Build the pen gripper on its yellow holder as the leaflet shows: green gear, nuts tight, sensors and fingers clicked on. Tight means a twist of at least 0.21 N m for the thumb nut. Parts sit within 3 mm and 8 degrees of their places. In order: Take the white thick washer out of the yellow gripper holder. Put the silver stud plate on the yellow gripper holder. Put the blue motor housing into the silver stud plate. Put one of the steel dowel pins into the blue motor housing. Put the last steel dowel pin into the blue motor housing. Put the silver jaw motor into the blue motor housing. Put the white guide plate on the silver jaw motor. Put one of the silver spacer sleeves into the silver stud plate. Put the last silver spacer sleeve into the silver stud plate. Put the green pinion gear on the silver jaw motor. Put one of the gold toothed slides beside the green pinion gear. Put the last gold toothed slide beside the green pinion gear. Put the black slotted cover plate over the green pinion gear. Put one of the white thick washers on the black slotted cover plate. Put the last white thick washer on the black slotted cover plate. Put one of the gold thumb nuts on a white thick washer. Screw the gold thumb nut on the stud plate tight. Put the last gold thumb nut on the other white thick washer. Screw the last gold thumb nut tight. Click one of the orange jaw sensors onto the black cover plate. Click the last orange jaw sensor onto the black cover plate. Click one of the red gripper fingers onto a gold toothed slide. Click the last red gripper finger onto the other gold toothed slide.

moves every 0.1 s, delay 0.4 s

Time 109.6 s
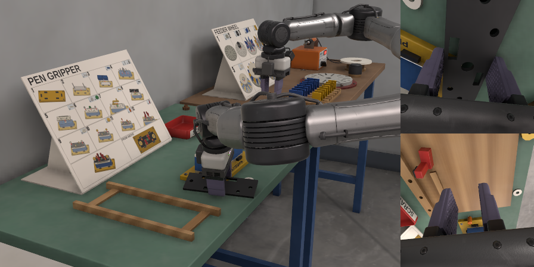C519 R556597628500600500587500451030e632548659 L512626527508597525471526408056e529563439

L500475500e499482499
Re501498500 L499473500
L500472500
R500498500 L500469502500499500500
L500473503499497499500
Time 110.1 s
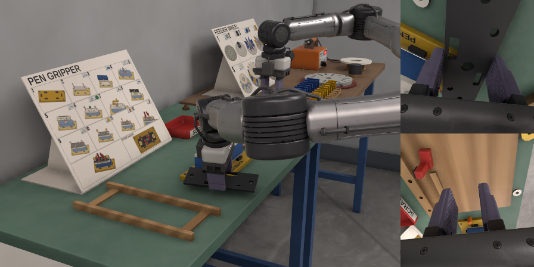C519 R556597628500600500587500451030e632547659 L512621527508597525471526408056e529560438

L500473506498494498500
L500478512496487497500
L500484519494479496500
L500492526492471494500
L501497531490464494500
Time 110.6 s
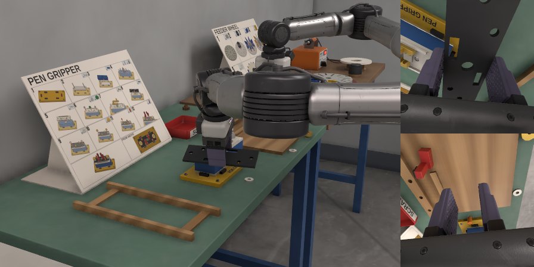C519 R556597628500600500587500451030e632547659 L512607528508597524475525407056e529552438

L501499534488461494500e502489550
L501499536488460495500e505489553
L501499535488459497500e508491552
L501499534489460499500e510495550
L501499529490466500500e512495543
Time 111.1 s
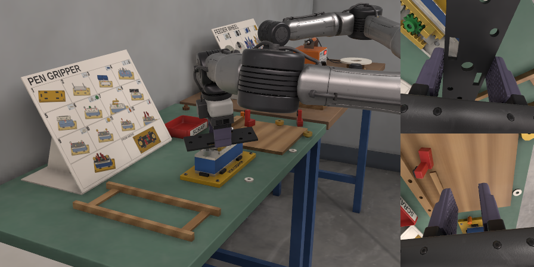C519 R556597628500600500587500451030e632547659 L513601540508599514523512404056e528546452

L501500524492472500500
L500504515495481501500
L500509509497490500500
L500508503499496500500
L500504501500498500500
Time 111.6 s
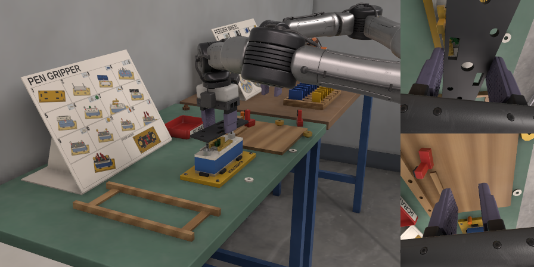C519 R556597628500600500587500451030e632547659 L513601557508600499579493439056e533542478

hold
hold
L500500500
hold
hold
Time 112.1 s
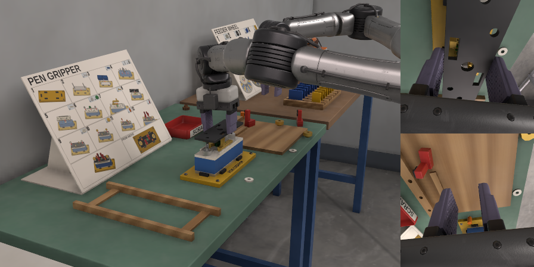C519 R556597628500600500587500451030e632547659 L513603560508600496587491452056e535544485

L500501500
L501502500499500499500
L501504500
L500506500
L499507500
L499507500
L500504500
hold
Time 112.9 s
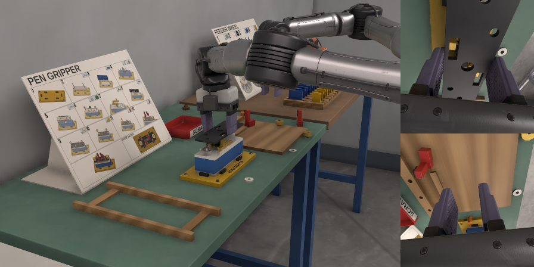C519 R556597628500600500587500451030e632547659 L514605560509600495587490452056e535545486

hold
hold
L500503500
L500507500
L500509500
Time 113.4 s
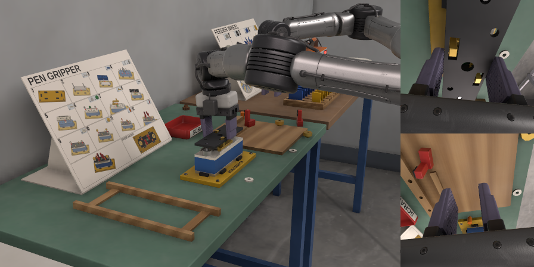C519 R556597628500600500587500451030e632547659 L513607560509600495587490452056e535546486

L500507500
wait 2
L500502500
L500498500
L500493500
L500488500
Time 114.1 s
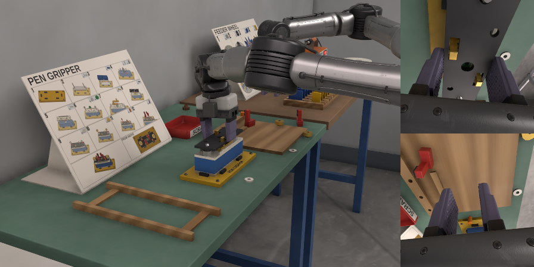C519 R556597628500600500587500451030e632547659 L513609560509599495587490452056e535547486

L500487500
L500490500
L500494500
L500496500
hold
hold
